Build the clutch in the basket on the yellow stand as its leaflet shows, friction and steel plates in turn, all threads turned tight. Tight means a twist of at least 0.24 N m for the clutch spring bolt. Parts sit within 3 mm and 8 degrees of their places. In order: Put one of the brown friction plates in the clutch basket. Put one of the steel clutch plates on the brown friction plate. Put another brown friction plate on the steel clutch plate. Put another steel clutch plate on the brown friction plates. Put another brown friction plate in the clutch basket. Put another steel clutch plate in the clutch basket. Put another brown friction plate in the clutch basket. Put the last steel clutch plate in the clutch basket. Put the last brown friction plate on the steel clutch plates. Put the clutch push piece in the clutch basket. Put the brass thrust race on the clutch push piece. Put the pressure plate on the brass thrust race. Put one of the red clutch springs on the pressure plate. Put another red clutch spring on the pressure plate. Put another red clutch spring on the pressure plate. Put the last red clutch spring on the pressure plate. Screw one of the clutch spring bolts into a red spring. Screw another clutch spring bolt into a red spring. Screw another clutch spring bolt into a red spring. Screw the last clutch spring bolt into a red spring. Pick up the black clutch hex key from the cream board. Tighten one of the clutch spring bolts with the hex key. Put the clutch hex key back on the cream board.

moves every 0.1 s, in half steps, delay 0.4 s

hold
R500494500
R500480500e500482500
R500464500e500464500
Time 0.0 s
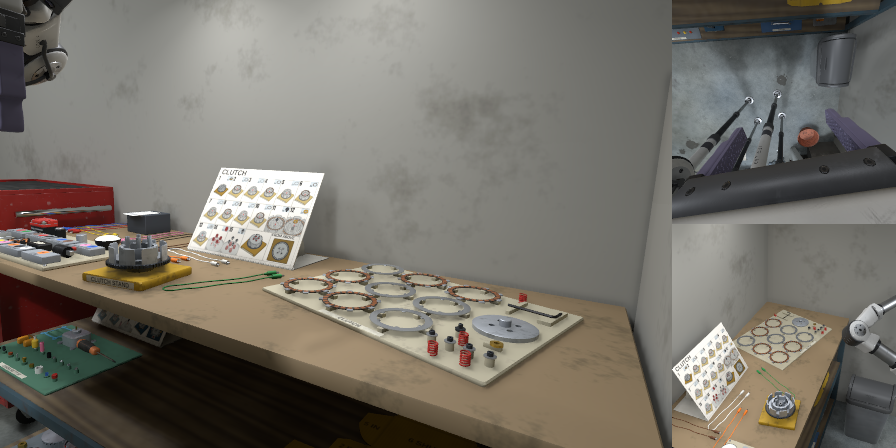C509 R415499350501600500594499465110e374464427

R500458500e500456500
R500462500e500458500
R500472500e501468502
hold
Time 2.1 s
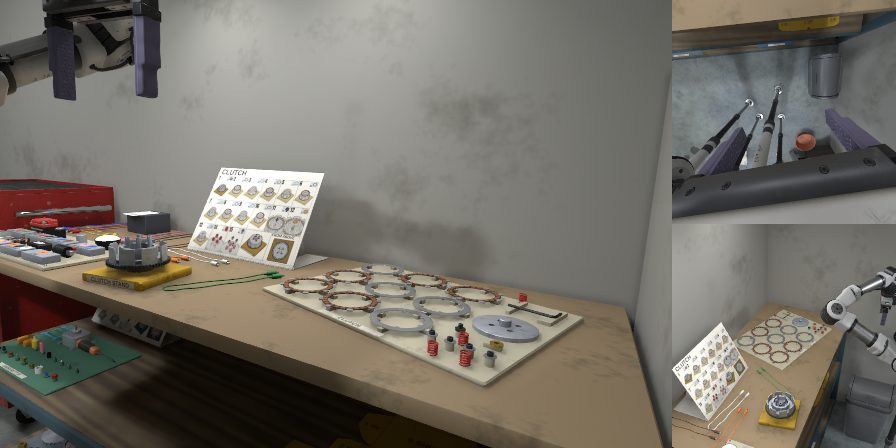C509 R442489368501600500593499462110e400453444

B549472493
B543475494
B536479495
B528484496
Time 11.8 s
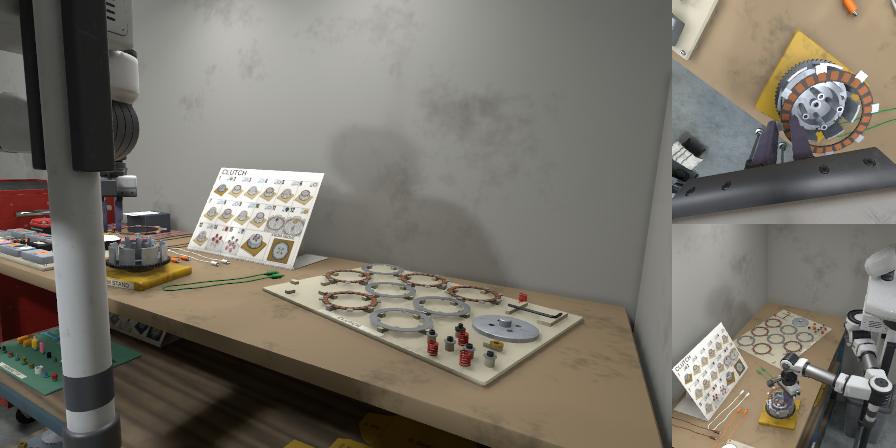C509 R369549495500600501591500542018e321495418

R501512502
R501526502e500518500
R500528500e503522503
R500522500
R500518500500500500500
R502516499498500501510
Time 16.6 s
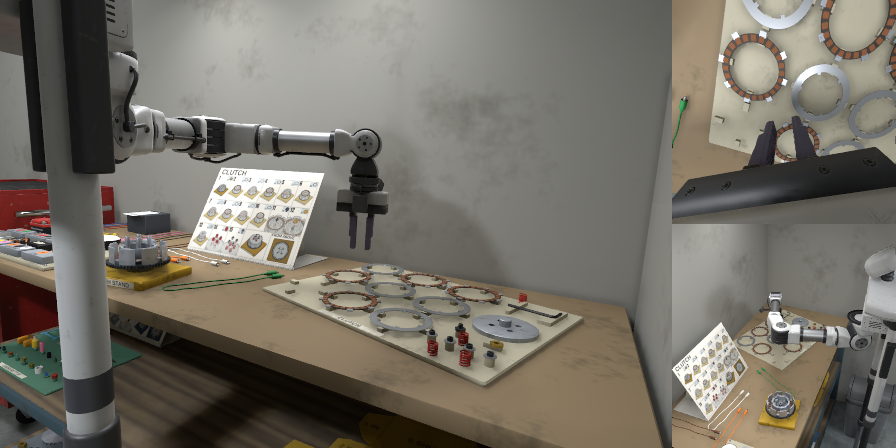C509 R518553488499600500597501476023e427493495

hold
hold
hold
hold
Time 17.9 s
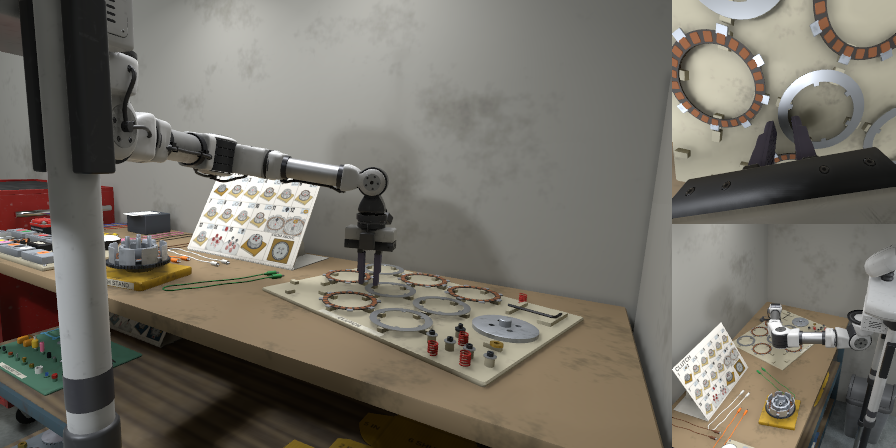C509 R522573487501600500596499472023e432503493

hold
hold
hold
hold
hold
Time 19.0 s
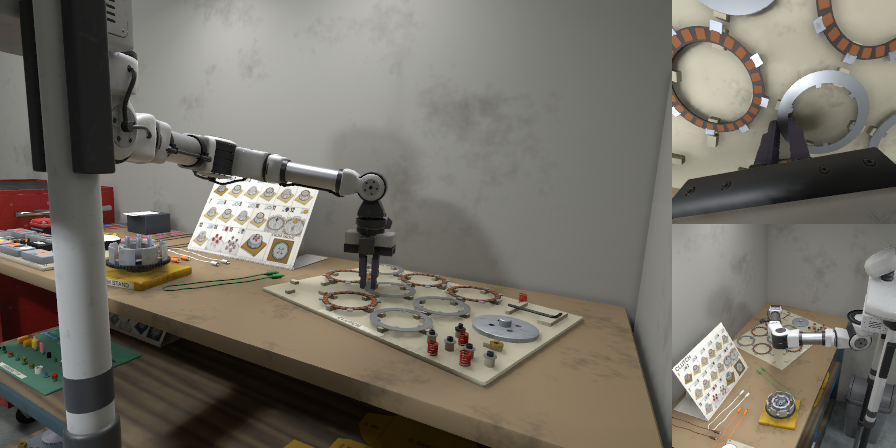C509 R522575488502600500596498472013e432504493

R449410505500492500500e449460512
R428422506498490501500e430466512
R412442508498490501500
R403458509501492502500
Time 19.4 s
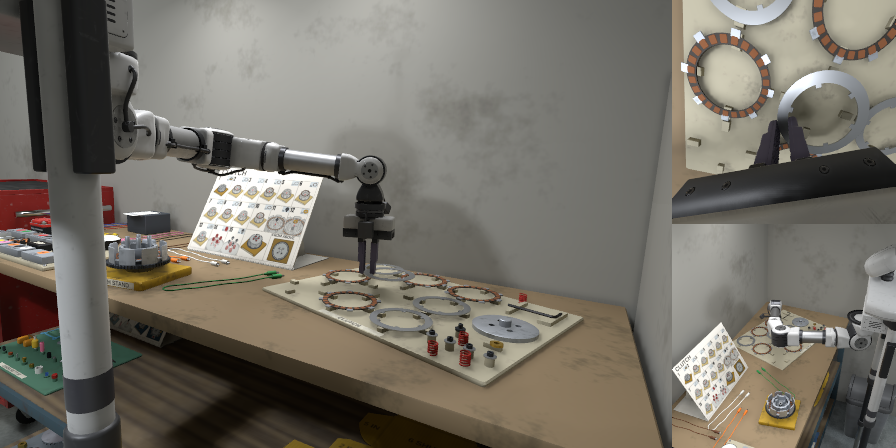C509 R520563488502600500596498474013e430499494

R395478510501492502500
R391490509498492501500
R391498509498492501500
R391500509498492501500
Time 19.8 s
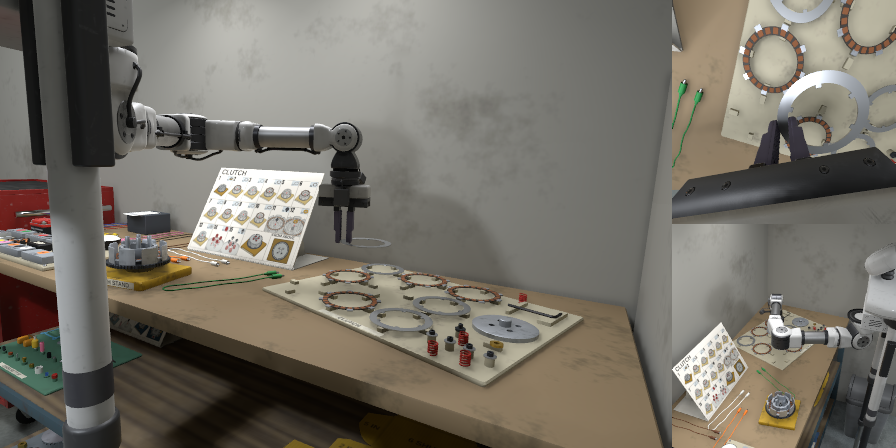C509 R506549489502600500598498479013e415492496

R391500509498490501500e391508469
R391500509498490501500e395506461
R391500509501492502500e397502454
R391500509501492502500e396504446
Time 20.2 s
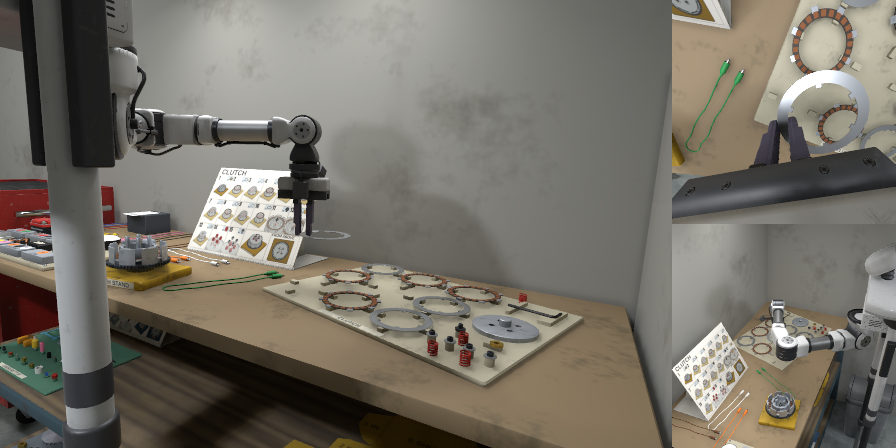C509 R480545491501600501599499486013e392490494

R392500506498492501500
R393500508498492501500
R391500509501492502500
R391500509501492502500
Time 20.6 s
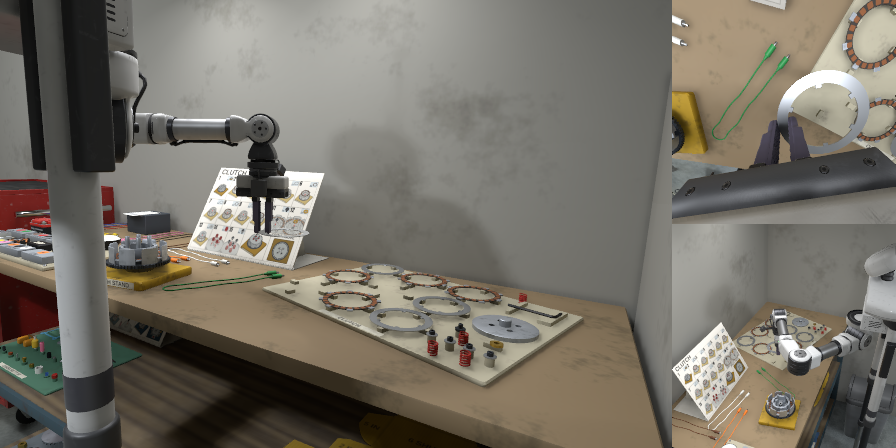C509 R456545492501600501600499493013e369491485

R391500509498492501500
R393500510498490501500e434508415
R393498510500490500500e441510413
R391498511501492502500e448506412
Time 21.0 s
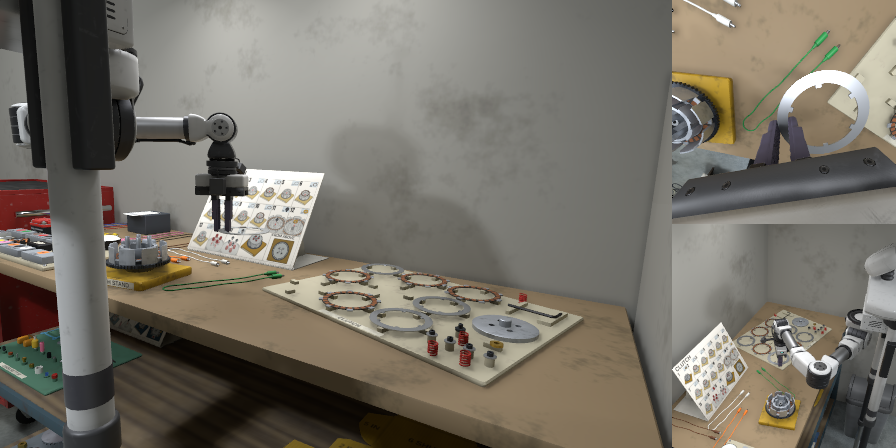C509 R432546494501600501600499499013e348492470

R391500509501492502500
R391500509500492500500
R391500511500492500500
R393502510501492502500
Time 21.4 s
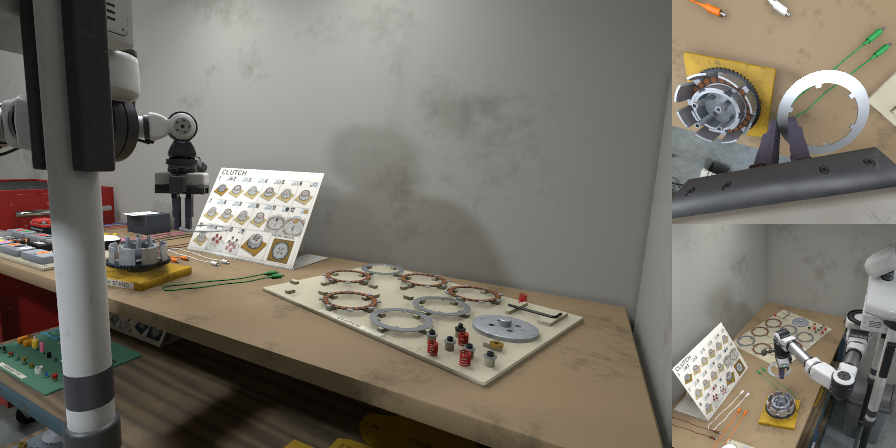C509 R408545496501600500600499506013e333493451

R403506507499492503500
R417512506498492501500
R449520505
R480522503
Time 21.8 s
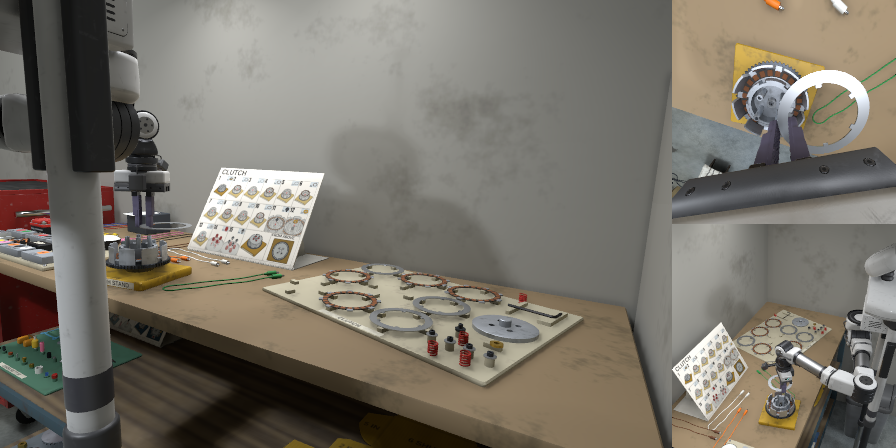C509 R384546498501600500599499512013e325494433

R496514501
hold
R502500499
hold
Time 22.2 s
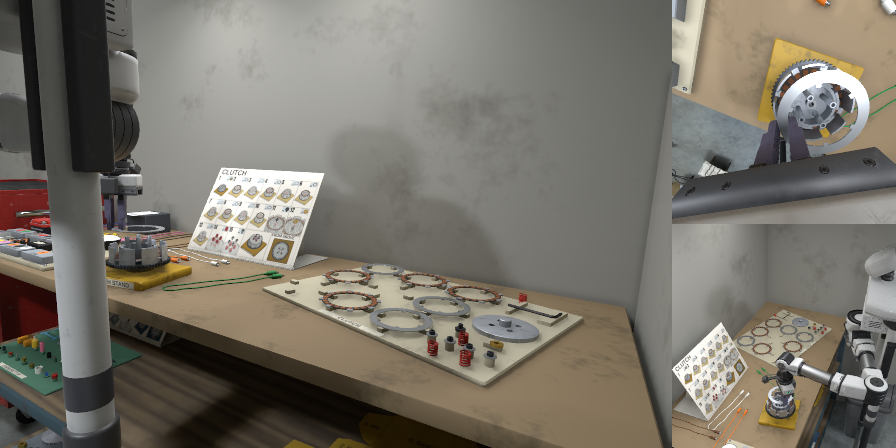C509 R370549499500600499599500516013e322495423

hold
hold
R500510500502500499500
R500522500504500499500
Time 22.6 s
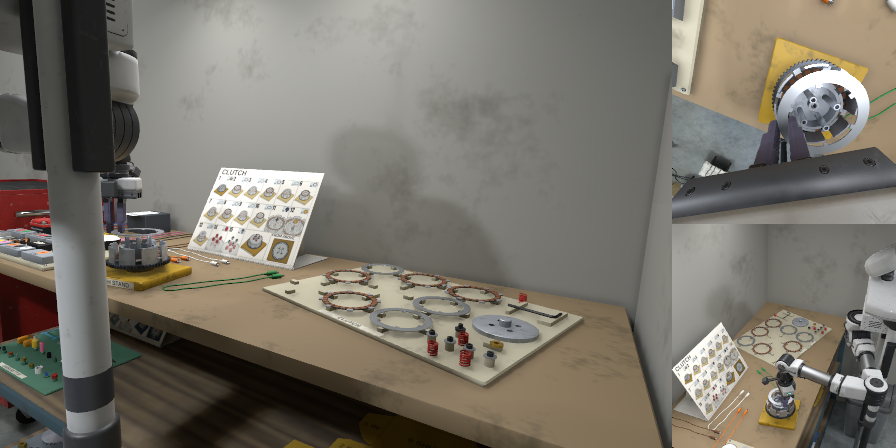C509 R370550499500600500599500516013e322496423

R502524499504500499500
R502518499
R500514500
R500514500499500498510e502518499
R500510500499500498508e502516499
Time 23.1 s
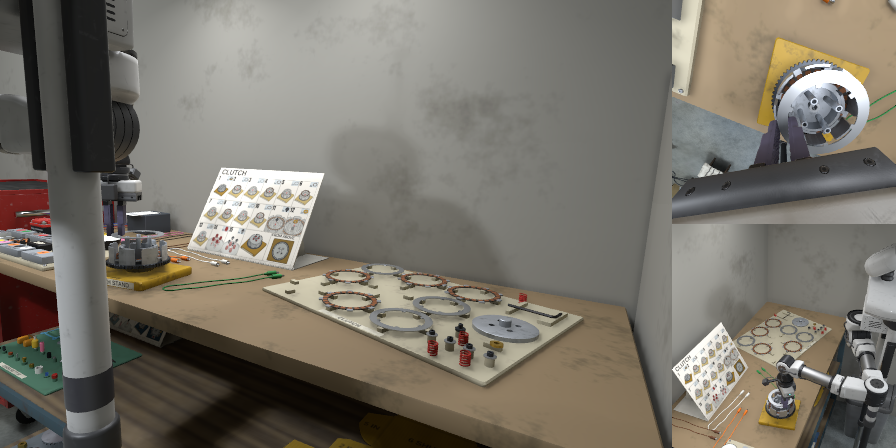C509 R370552499500600501599500516013e322497422

Re499504498
hold
hold
hold
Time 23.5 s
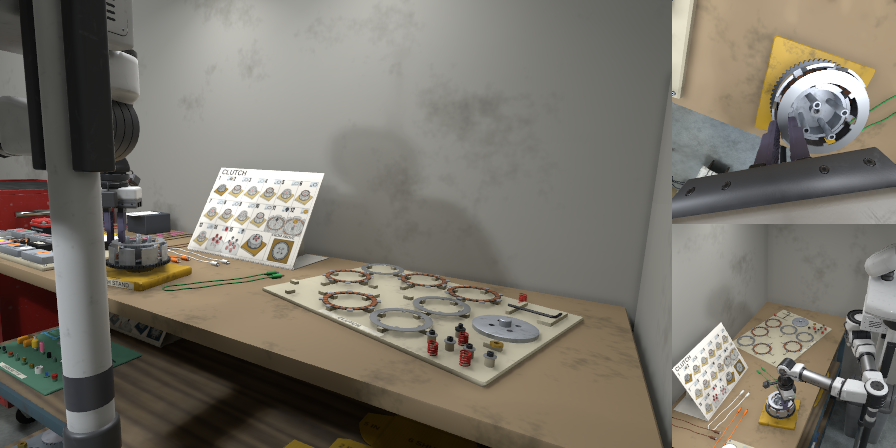C509 R370556499501600501599499516013e322500421

hold
hold
hold
hold
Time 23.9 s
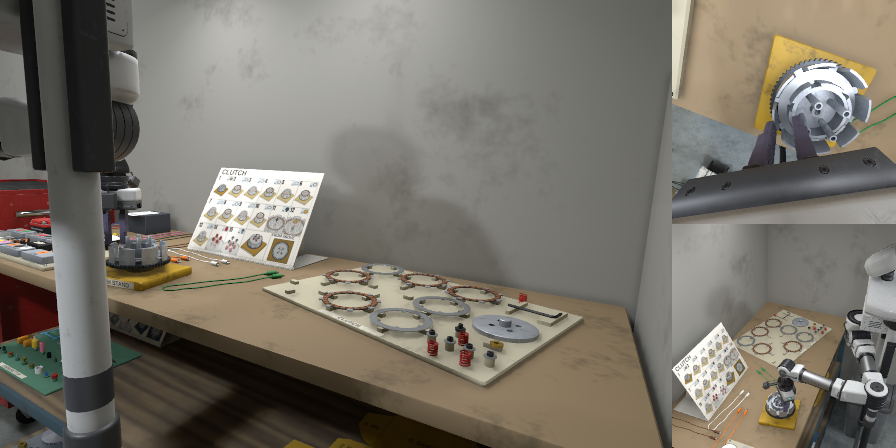C509 R370557499501600501599499516023e322500421

R500488500
R500476500
R500462500
R506454500
R539460503
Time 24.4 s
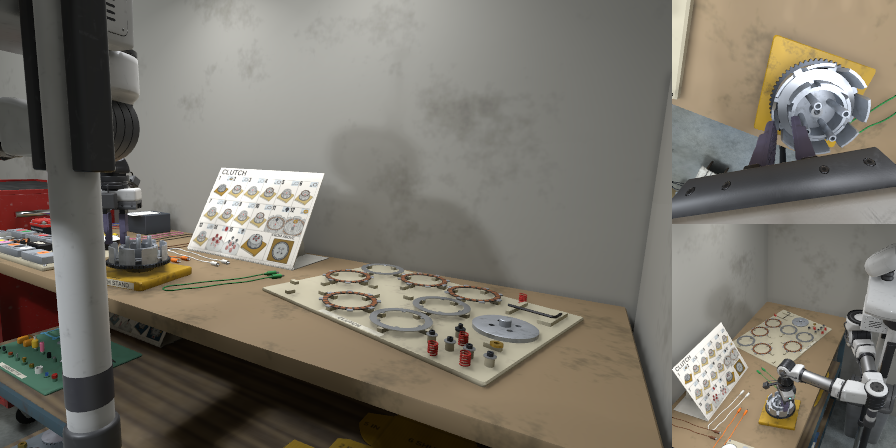C509 R370556499501600501599498516021e322500421

R577472507501502502507
R598486508501504502500
R602496506500504500500
R604500506499504498500
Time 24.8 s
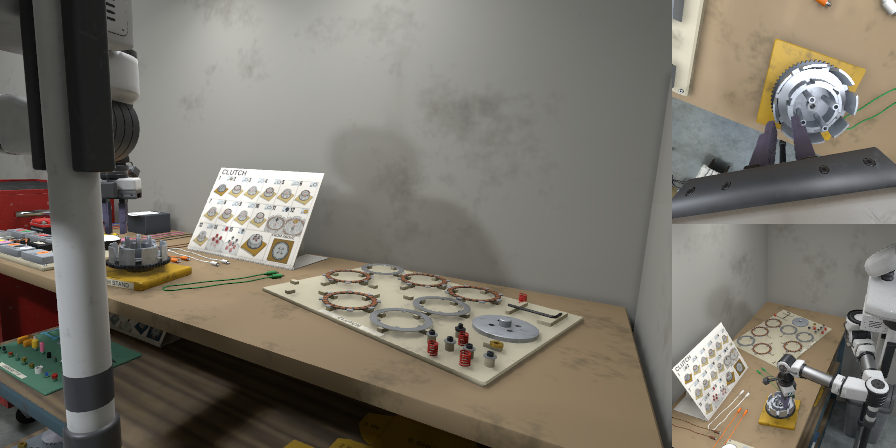C509 R370549498501600501599498516021e322496422

R605500508500504500500
R605500508500504500500e545504590
R605500508500504500500e550502586
R605502508500504500500
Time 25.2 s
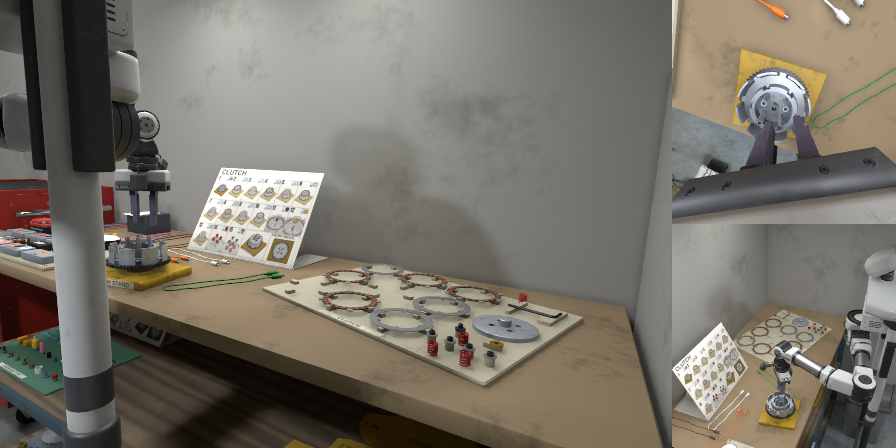C509 R389545500500600502599499514028e326493436

R605502508500504500500
R605500508499506498500
R605500508
R605500508500504500500
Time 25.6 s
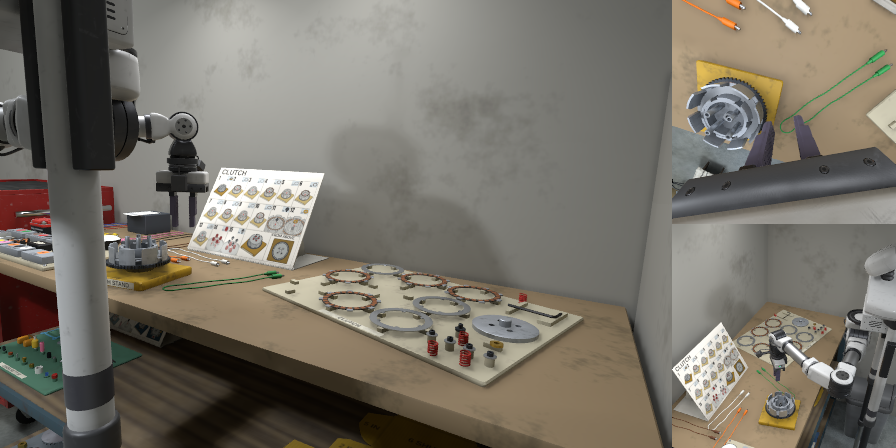C509 R412545502500600501599500511028e335493455

R605500508500504500500
R605500508500504500500
R605500508500504500500
R605500508500504500500
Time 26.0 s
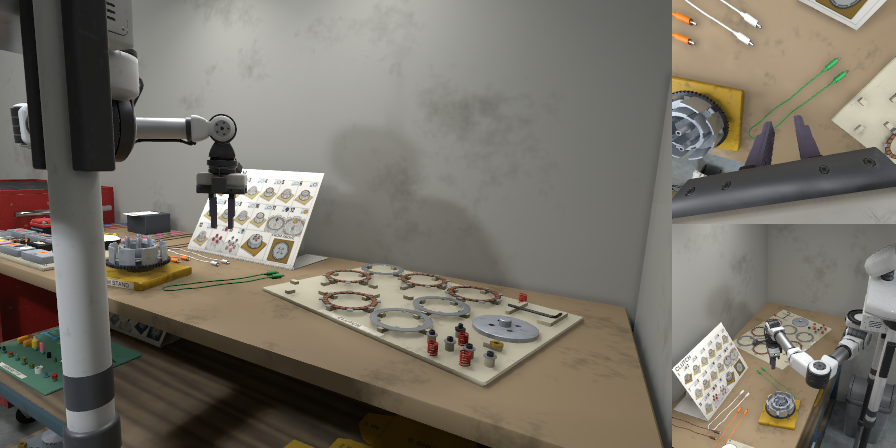C509 R432545504501600501600499507028e350491473

R605500508500504500500
R605506508502504499500
R602514506502506499500
R596532506
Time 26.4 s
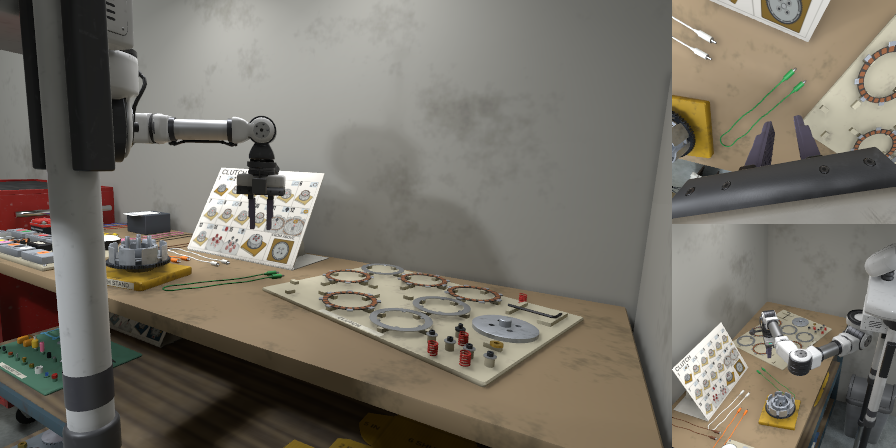C509 R455545506500600500600500505028e371490486

R587548507499504498500e583532513
R568566506499504498500
R546576503502504499500
R524566502502504499500
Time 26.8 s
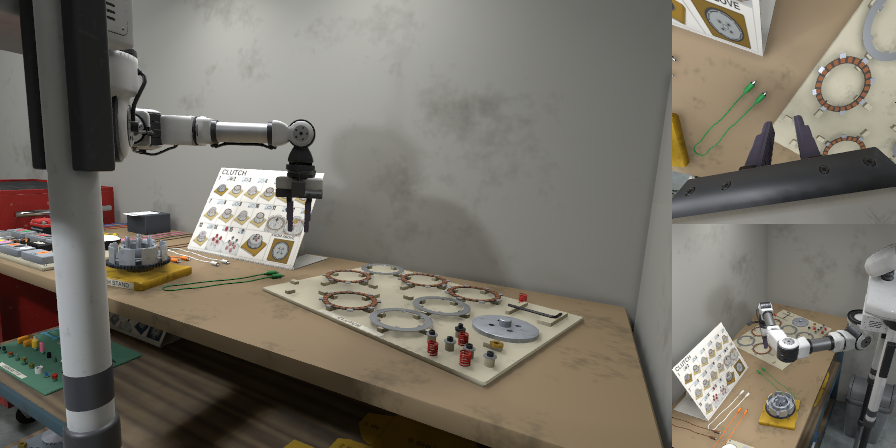C509 R481547507500600500600500501028e392490494

R509548501
R500526500
hold
hold
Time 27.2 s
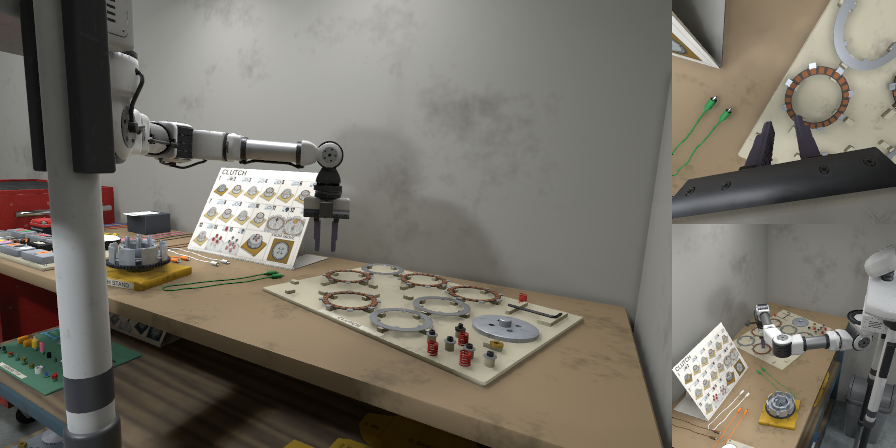C509 R496560509500600500600500498028e407497496

hold
hold
R498514501
R496528501499498498500
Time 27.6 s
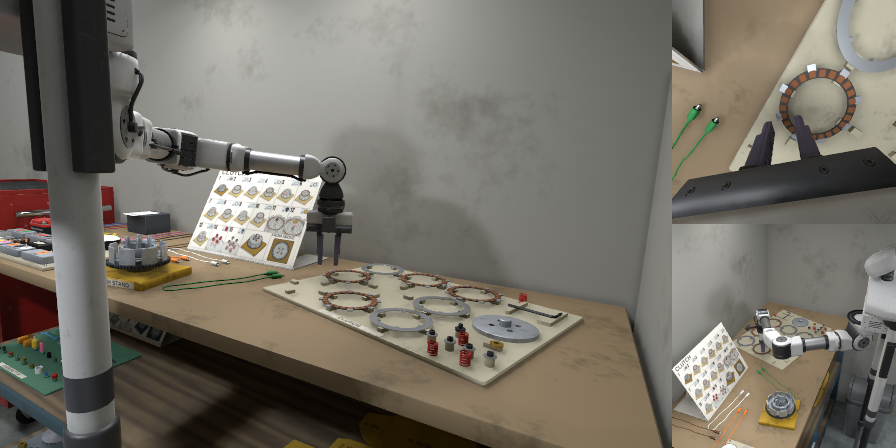C509 R497567509500600500600500497028e409500496

R496530501
R496524501
R498520501
R500516500
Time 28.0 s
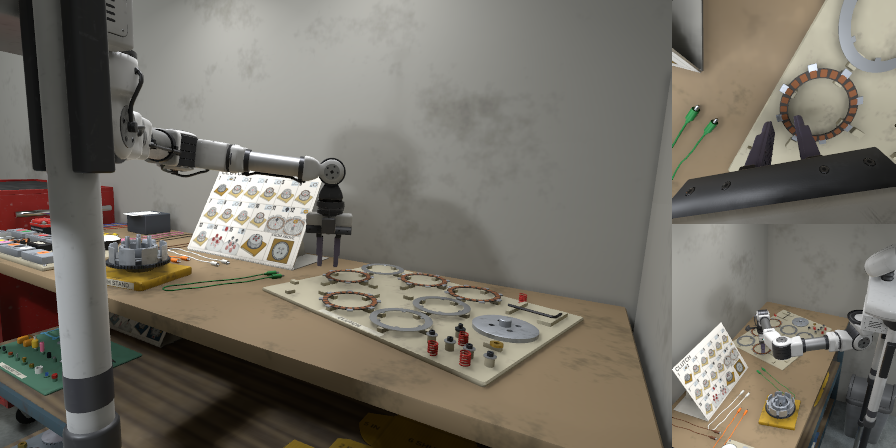C509 R497568509500600500600500497028e409501496

R500510500
hold
hold
R500500500500500500481
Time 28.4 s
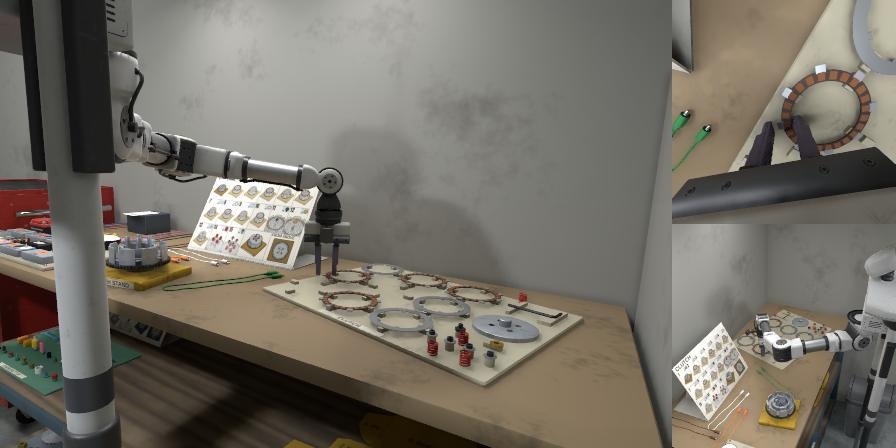C509 R496574509501600500600499498028e408504495

hold
hold
hold
hold
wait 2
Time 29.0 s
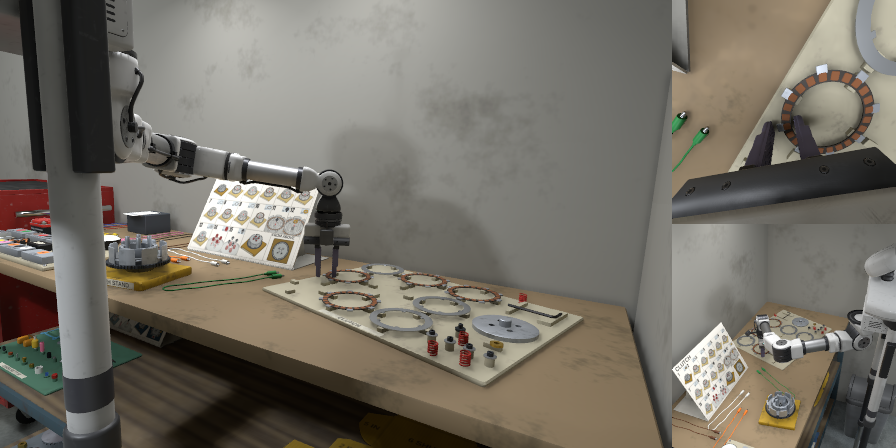C509 R496574509501600500600499498028e408504495

hold
R500478500
R497454499
R487426498500496500500
R472410499500492500500e468462501
R452410496500490500500
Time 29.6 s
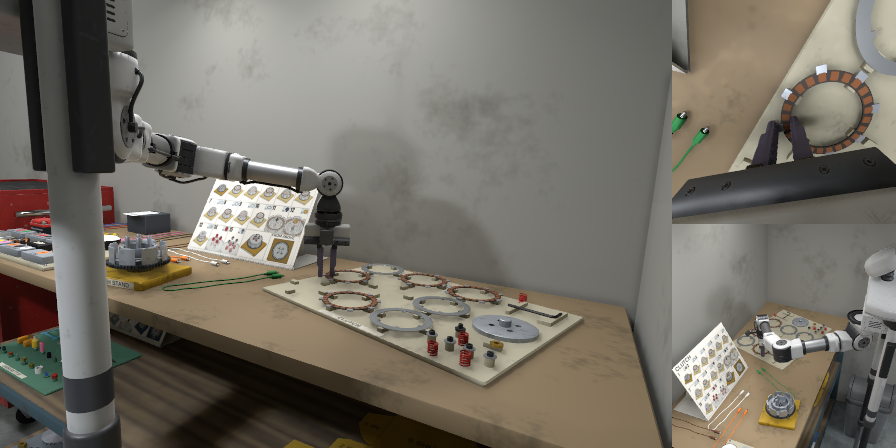C509 R496575509501600500600499498018e408504495

R430424493500490500500
R412444491500490500500
R403460490498490501500
R397476490498490501500
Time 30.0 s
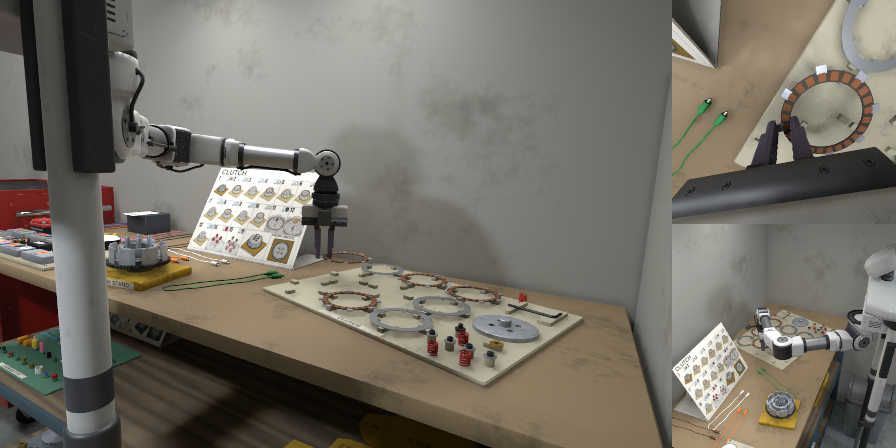C509 R493560509501600500600499501018e404498496

R392492489498490501500
R392498489498490501500
R392500489498490501500
R392500489498490501500e408508444
